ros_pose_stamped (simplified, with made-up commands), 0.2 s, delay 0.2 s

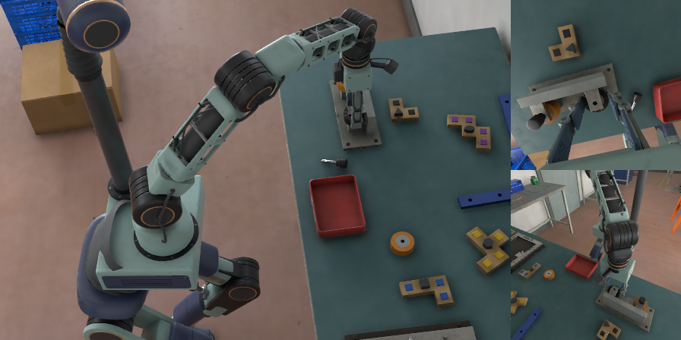R 467 316 895, 0 0 -100, 13 -99 0, 51. Base. Camera 393 -1028 2455, -8 60 -80, 100 4 -7
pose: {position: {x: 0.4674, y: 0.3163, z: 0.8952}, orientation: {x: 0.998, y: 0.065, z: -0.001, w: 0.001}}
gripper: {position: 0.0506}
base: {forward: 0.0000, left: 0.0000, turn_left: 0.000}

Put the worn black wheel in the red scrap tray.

pose: {position: {x: 0.4308, y: 0.3118, z: 0.8962}, orientation: {x: 0.998, y: 0.065, z: -0.001, w: 0.000}}
gripper: {position: 0.0409}
